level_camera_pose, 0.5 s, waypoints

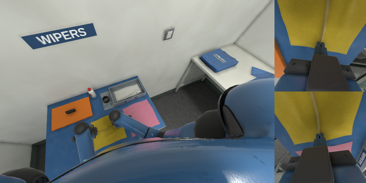R -140 831 206, -1 100 2, -38 -2 93, 3. L -325 831 131, -1 100 2, 38 3 -93, 3. Base. Head -16 58. Camera 853, 0 85 53, 100 0 0
R465708301499600502462498593003 L419708283499600502538503407003 B500500500 E500500

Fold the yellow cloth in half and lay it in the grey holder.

R468680308488596526463471588005 L422680289488596526537529412000 E501500
